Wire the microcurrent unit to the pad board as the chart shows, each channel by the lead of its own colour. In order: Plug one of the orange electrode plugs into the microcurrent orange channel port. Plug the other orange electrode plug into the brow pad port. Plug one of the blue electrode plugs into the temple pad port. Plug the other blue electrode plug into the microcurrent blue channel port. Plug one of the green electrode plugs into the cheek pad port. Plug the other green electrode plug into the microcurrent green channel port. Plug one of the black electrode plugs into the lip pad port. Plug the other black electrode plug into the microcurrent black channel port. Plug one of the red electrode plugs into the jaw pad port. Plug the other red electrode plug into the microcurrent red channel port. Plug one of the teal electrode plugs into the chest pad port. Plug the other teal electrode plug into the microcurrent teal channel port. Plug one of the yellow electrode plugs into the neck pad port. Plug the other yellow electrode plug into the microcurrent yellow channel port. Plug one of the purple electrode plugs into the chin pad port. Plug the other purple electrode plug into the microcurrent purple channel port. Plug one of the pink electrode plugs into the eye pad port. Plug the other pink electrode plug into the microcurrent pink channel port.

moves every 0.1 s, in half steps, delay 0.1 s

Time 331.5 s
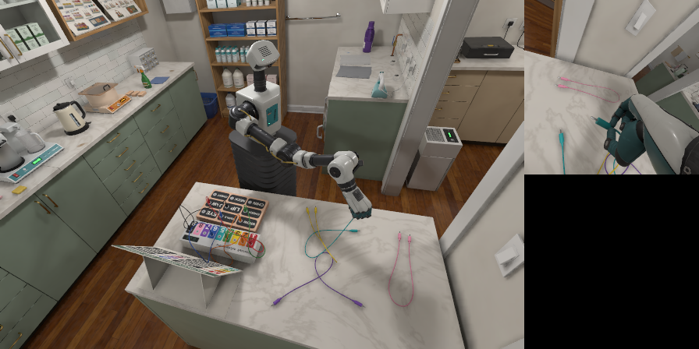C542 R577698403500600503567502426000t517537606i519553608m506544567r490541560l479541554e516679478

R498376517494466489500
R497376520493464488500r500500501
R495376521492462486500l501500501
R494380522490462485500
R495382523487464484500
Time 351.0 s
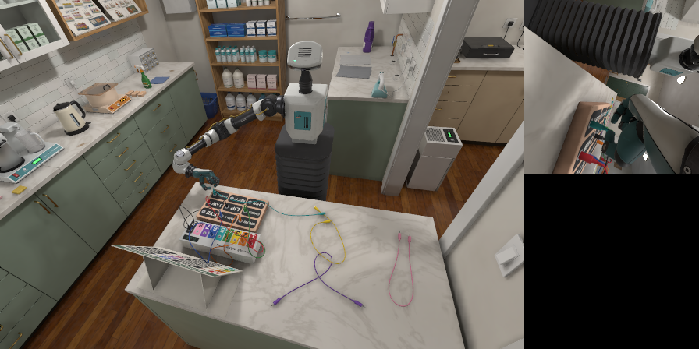C542 R410731485543547423587500549005t518532606i518562608m506544574r490540566l479539559e422690565

R444408519516518509500
R442406498520526512500
R442406486521530513500
R449406478518532515500
R457410467511532517500
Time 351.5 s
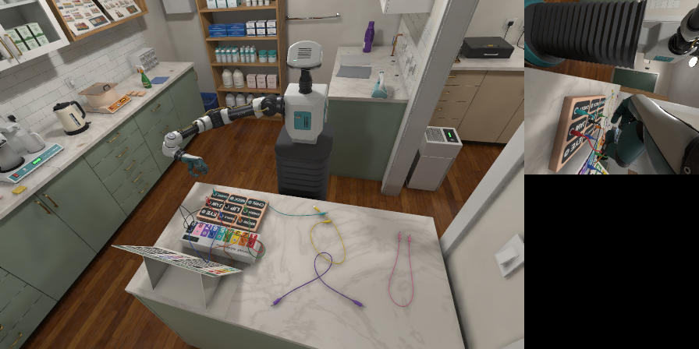C542 R397712486526561425594502534005t518532606i518562608m506544574r490540566l478539560e418675567

R474430457505528518500
R494460455499516514500
R506486465497508511500
R507496480
hold
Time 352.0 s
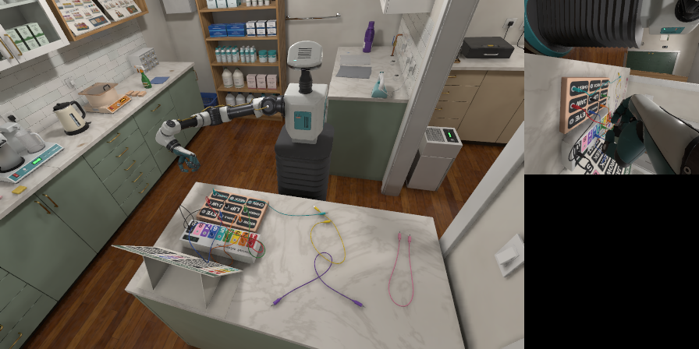C542 R392701477507564424597512519005t518532606i518562608m506544574r490540566l478539560e417674566

hold
hold
hold
B500500501
B498497509
B494491525
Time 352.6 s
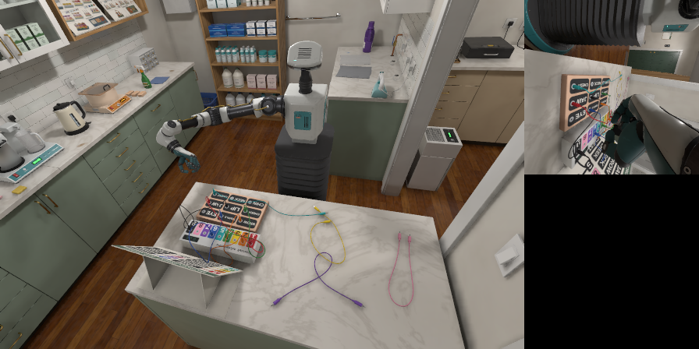C542 R393701475507564424597513520005t518532606i518562608m506544574r490540566l478539560e417673565

R501498502 B490484543
B487478556
B486474565
B485473569
B485475567
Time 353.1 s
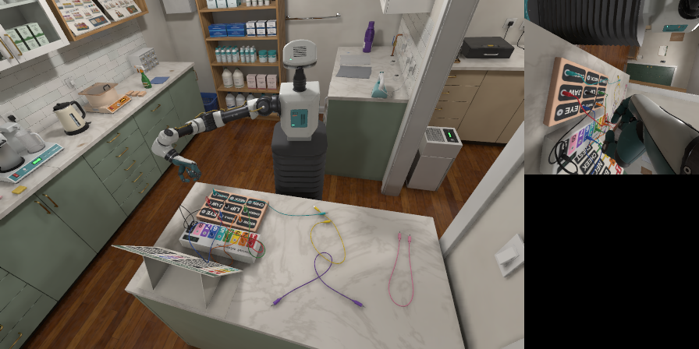C542 R400702457522564426592512538005t518532606i518562608m506544574r490540566l478539560e407674548

B487478560
B490482548
B493488531
B496495515
B496497513
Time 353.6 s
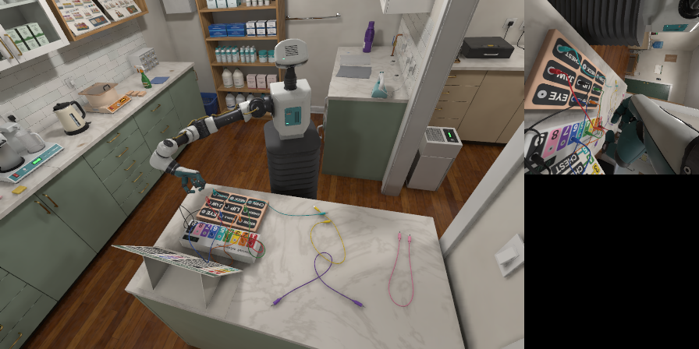C542 R409702443533564431585512551005t518532606i518562608m506544574r490540566l478539560e402674535

B491493525
B485488543
B480484557
B477481566
B476479569
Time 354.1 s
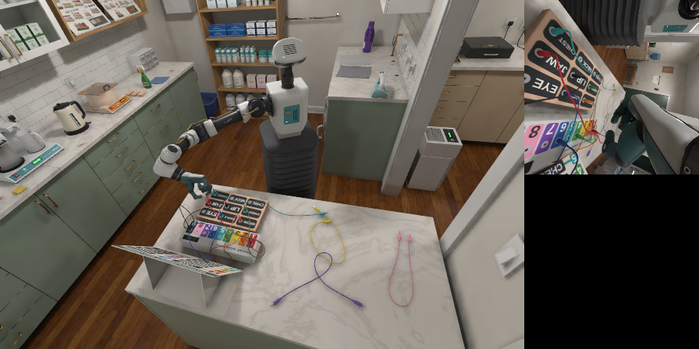C542 R422702433543564437576513564005t518532606i518562608m506544574r490540566l478539560e401674522

B478481566
B480483558
B485487545
B491492527
B495497513
